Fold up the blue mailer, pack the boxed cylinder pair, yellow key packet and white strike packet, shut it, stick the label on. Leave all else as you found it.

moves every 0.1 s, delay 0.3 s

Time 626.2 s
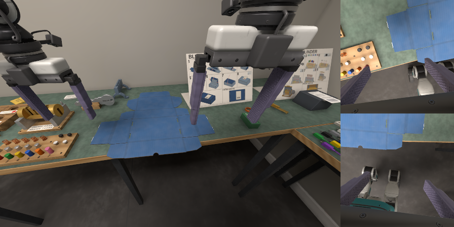C539 R532550301500600500600500502128e601496274 L421566324500600500600500502128e380511262 E498539

hold
R500498500 L500498500
R500492500e500492500 L500492500e500492500
R500484500e500483500 L500484500e500483500
R500477500e500478500 L500477500e500478500
R500474500e499477500 L500474500e501477500
R500475500e499478500 L500475500e501478500
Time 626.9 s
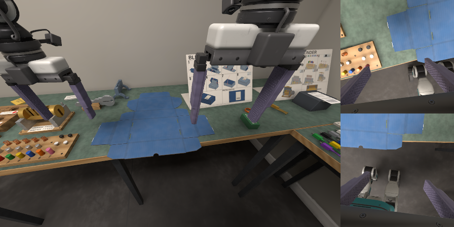C539 R532549301500600500600500502128e601497274 L421565324500600500600500502128e380512262 E498539

R500479500e500480500 L500479500e500480500
R500481500e500480500 L500481500e500480500
R500480500e500480500 L500480500e500480500
R500480499e500480500 L500480500e500480500
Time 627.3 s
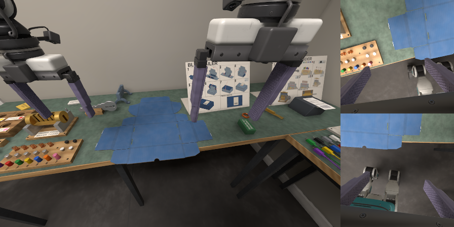C539 R532548301500600500600500502128e601497274 L421564324500600500600500502128e381511262 E498539

R500482500e500481500 L500482500e500481500
R500487500e501482501 L500487500e499483500
R500494500e501489501 Le499490500
L500499500
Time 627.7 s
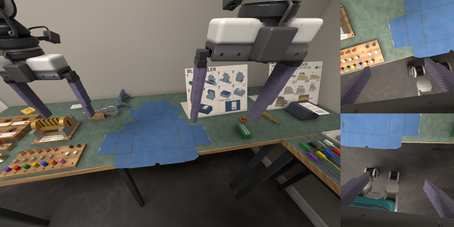C539 R532548301500600500600500502128e601497274 L421564324500600500600500502128e381511262 E498539

hold
hold
hold
hold
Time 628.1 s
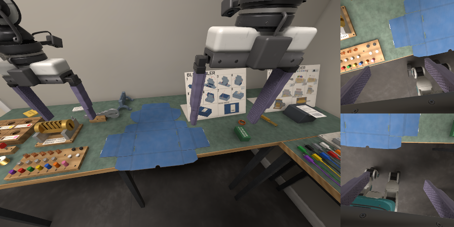C539 R532550301500600500600500502128e601496274 L421566324500600500600500502128e380511262 E498539

B509500504
B524500510
B537500515
B541501516
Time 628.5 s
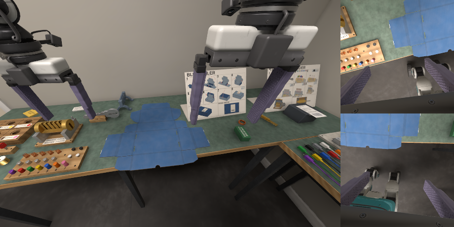C539 R532550301500600500600500502128e601496274 L421566324500600500600500502128e380511262 E498539

B535501514
B520500508
hold
hold
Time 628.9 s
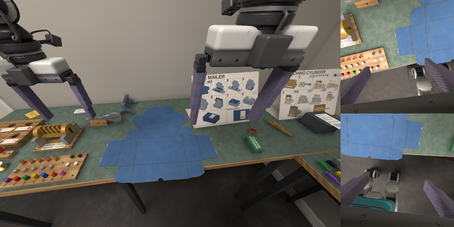C539 R532550301500600500600500502128e602496270 L421566324500600500600500502128e381511259 E498539

hold
hold
hold
hold
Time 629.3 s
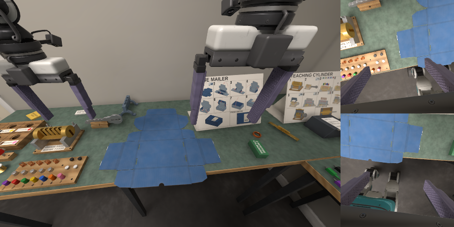C539 R532550301500600500600500502128e601496274 L421566324500600500600500502128e380511262 E498539

hold
E504509
E513529
E522550
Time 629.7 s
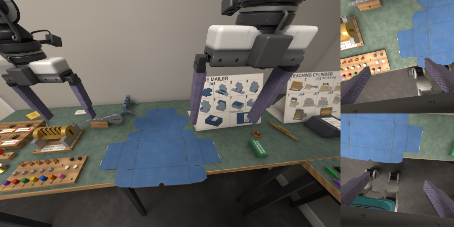C539 R532550301500600500600500502128e601496274 L421566324500600500600500502128e380511262 E498539

E524555
E517540
hold
hold
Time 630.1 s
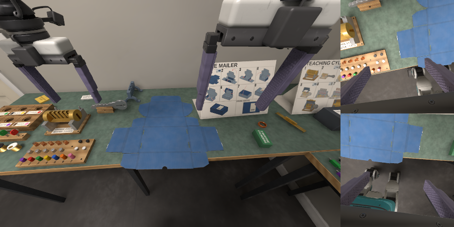C547 R536547300500600500600500496128e604493268 L427563329500600500600500496128e382508270 E501547

hold
hold
hold
hold
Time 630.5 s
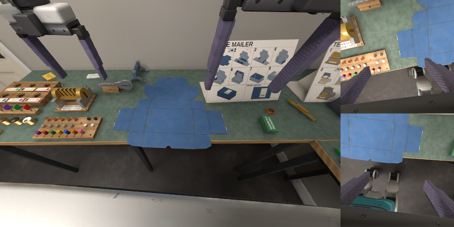C553 R540545299500600500600500491128e605492265 L431561334500600500600500491128e384506276 E504553

R504521502500500500460 L507519491500500500460
R508543504500500500460 L514539483500499500460
R509551504500499500460e513519505 L516546480500499500460
R509550504e511517504 L516545480
R509549504500499500460e510519505 L516544479500500499460
R509549504500500500460e509520506 L516544480500499499460
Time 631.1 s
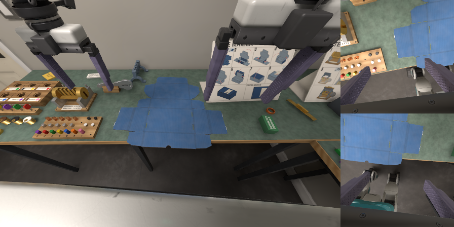C553 R542558300500600500600500491128e608496266 L435572329500600500600500492118e382509276 E504553

R509549504500500500460e509521506 L516545480500499500460
R509549504501499500460e506521507 L516545480500500500460
R509549504501499500460e505521507 L515545481499500499471
R508549504500500500475e504522508 L514545483
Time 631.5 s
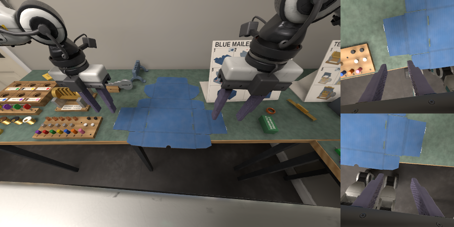C553 R546580302500600499600500492054e612504268 L442592320500600500600500493039e381515277 E504553

R508549504500500500500e503521508 L510547488500499500500e505521514
R508549504e503521507 L506546493
R505549503501499500500e500522509 L502529497
R503547501e497521510 L500509499
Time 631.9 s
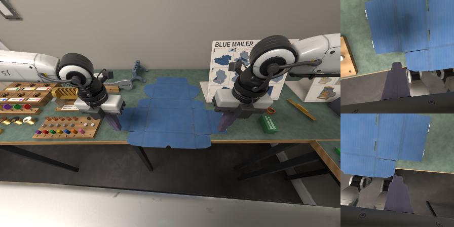C553 R549602303500600499600500493000e615514272 L448613312500600500600500493000e383520282 E504553

R501531500 L500503500
R499514500 L501505500
R498507500 L501507500
R499507500 L501507500
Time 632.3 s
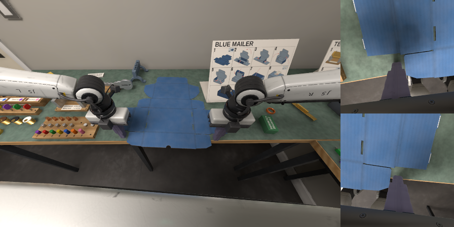C553 R552623304500600499600500494000e614523276 L449623310500600500600500494000e385526286 E504553

hold
hold
R497503501 L503503500
R495502501 L505502499
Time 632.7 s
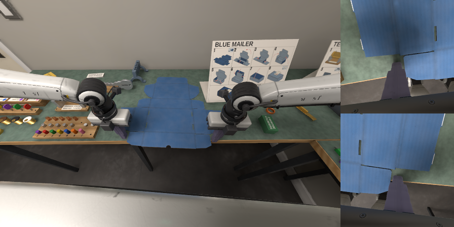C553 R551625305500600500600500494000e613525278 L449625311500600500600501494000e385527287 E504553

R493502501 L508501499500500499500
R492500500 L508500499
R493498500 L505498499
R496495500 L503494500
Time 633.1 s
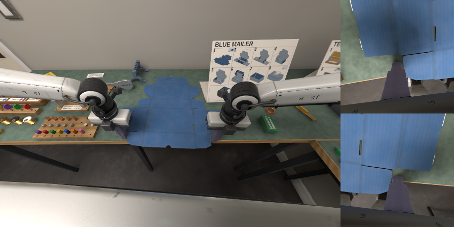C553 R551625305501600500600499494000e613525278 L450625310499600500600501494000e386527288 E504553

R496491500 L504491500
R495489500 L505490500
R494488501 L506488500
R493487500 L507487500
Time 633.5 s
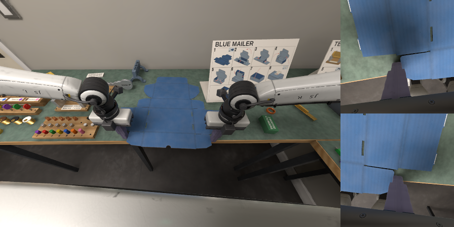C553 R550624304501600500600499494000e612525279 L451623310499600500600501494000e387526288 E504553

R491485500 L509486500
R488484501 L511485500
R485485501 L514485500
R483487501500500503500 L516486500500500498500
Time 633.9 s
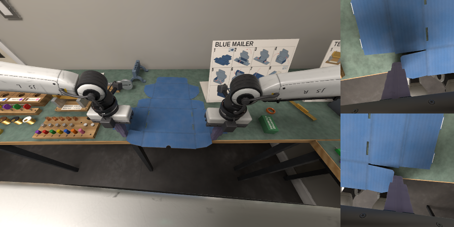C553 R548619304502600500600498494000e612523278 L452619310499600500600501494000e387524288 E504553

R481491501500500507500 L518490500500500493500
R480496501500500511500e505502496 L520496500499500489500
R478502501500500512500 L522502500499500488500
R476503501501500512500 L524503500500500488500
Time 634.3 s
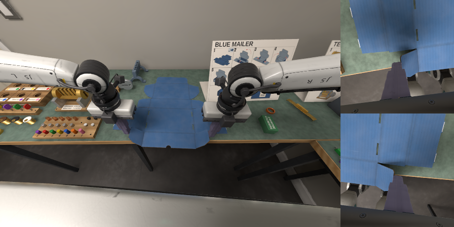C553 R544612305500600500600500494000e610520279 L457612310500600500600500494000e389521289 E504553

R475502501501500512500 L525503499500500488500
R475502501501500511500 L525502499500500488500e499506500
R475506501500500507500 L524506499
R476511500500500503500 L523511499500500497500
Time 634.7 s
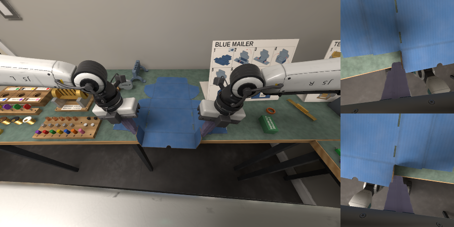C553 R534612305483598501598517494000e611522278 L467612309517598499598483494000e387524288 E504553

R480516501 L520516499
R485519501 L516519499
R489518501 L512518499
R492515500 L508515500
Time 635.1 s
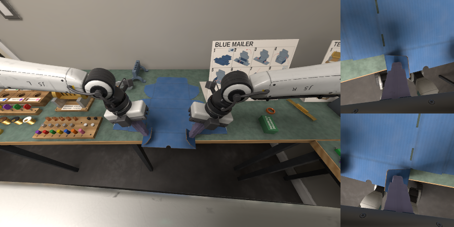C553 R523616306475597501597525494000e609526282 L478616309526597498596474494000e390526291 E504553

R496508500 L504508500500500500500
R498503500 L501503500
hold
hold
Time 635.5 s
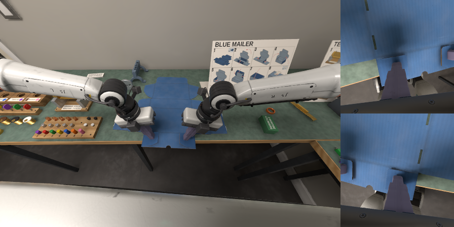C553 R519623306475597502597525494000e603530286 L482623308526597499596474495000e396530296 E504553

R502486515500500498500e496491501 L498486515500500502500
R507472530500500496500e493482501 L494471531500500504500
R517472539500500495500 L486472540500500505500
R526482540499500495500 L478482542500500506500
R532492540499500494500 L472492543500500506500e503494501
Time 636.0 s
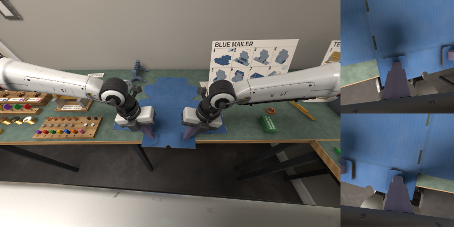C553 R519621309476597502597524494000e602528287 L482621311524597499597476495000e397529297 E504553

R535500539500500494500 L469499542501500506500
R535504539501500494500 L468503543501500506500
R534505540500500494500 L469506543501500506500
R532507542500500494500 L472508544501500506500
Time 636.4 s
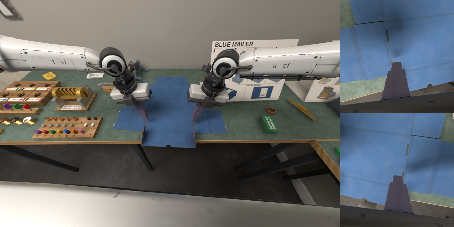C553 R530612326484599500599516494000e602525287 L473612329516599498599484495000e398524297 E504553

R530510542501500494500 L474510544501500506500
R527520535501500493500 L476519537501500506500
R522528526501500494500 L480527528501500506500
R511524514501500496500 L489525516501500504500
